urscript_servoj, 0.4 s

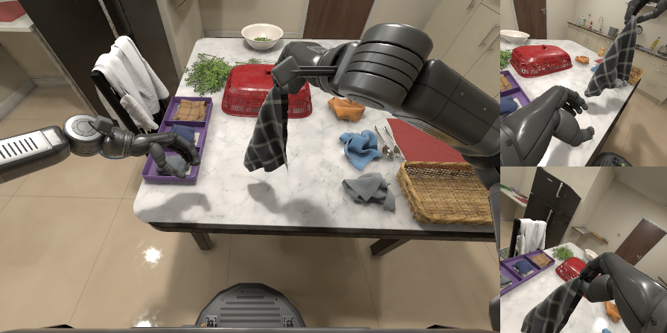R joints 76 39 -56 129 41 -85 67, 466 -62 378, 35 24 -90, 90 19 40, 0, tips 16 49 120, 22 59 125, 4 55 124, -13 53 122, -28 55 109. L joints 77 65 -95 103 140 -38 -13, 408 157 193, -41 -65 -64, -85 53 0, 36, tips 15 -21 124, 21 -72 126, 4 -72 125, -13 -72 122, -27 -75 109. Torso joints 318. Base. Head 0 52. Camera 78 1 640, 60 0 -80, 0 -100 0
servoj([1.3204, 0.6726, -0.9857, 2.2514, 0.7072, -1.4806, 1.1623]) # right
rq_move(255) # right
set_thumb([0.016, 0.049, 0.120]) # right
set_index([0.022, 0.059, 0.125]) # right
set_middle([0.004, 0.055, 0.124]) # right
set_ring([-0.013, 0.053, 0.122]) # right
set_little([-0.028, 0.055, 0.109]) # right
servoj([1.3451, 1.1402, -1.6624, 1.7891, 2.4463, -0.6675, -0.2335]) # left
rq_move(160) # left
set_thumb([0.015, -0.021, 0.124]) # left
set_index([0.021, -0.072, 0.126]) # left
set_middle([0.004, -0.072, 0.125]) # left
set_ring([-0.013, -0.072, 0.122]) # left
set_little([-0.027, -0.075, 0.109]) # left
set_torso([0.318])
set_base([0.000, 0.000, 0.0000])
set_head([0.0008, 0.9063])

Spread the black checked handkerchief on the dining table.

set_thumb([0.019, 0.068, 0.110]) # right
set_index([0.020, 0.042, 0.118]) # right
set_middle([0.005, 0.050, 0.122]) # right
set_ring([-0.013, 0.054, 0.122]) # right
set_little([-0.028, 0.056, 0.109]) # right
rq_move(161) # left
set_thumb([0.015, -0.022, 0.124]) # left
set_ring([-0.012, -0.072, 0.122]) # left
set_little([-0.027, -0.074, 0.109]) # left
set_base([0.000, 0.000, 0.0001])
set_head([-0.0015, 0.9043])
